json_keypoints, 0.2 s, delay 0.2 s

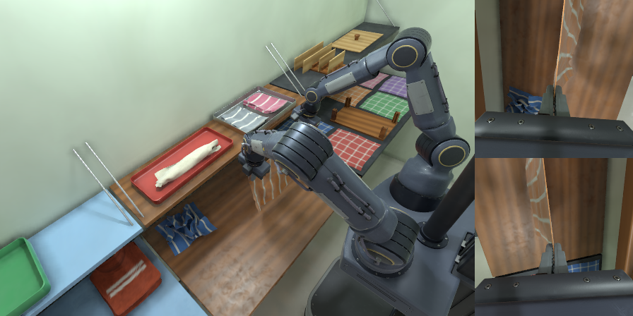R 535 -121 277, 24 7 -97, 97 -1 24, 2. L 534 181 267, 24 -9 -97, -97 -2 -24, 2. Base. Camera 50 659 1013, 55 -48 -69, -72 -69 -10
{"right": {"points": [506.3, -129.5, 393.4, 524.0, -120.9, 274.5, 545.3, -121.2, 279.7]}, "left": {"points": [505.8, 191.4, 383.0, 523.6, 180.9, 264.3, 544.9, 181.4, 269.5]}, "base": [0.0, 0.0, 0.000]}

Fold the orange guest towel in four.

{"right": {"points": [504.5, -131.3, 355.2, 541.9, -122.7, 241.1, 560.3, -123.1, 248.8]}, "left": {"points": [506.0, 191.9, 341.9, 543.3, 183.9, 227.7, 561.7, 184.6, 235.4]}, "base": [0.0, 0.2, 0.000]}
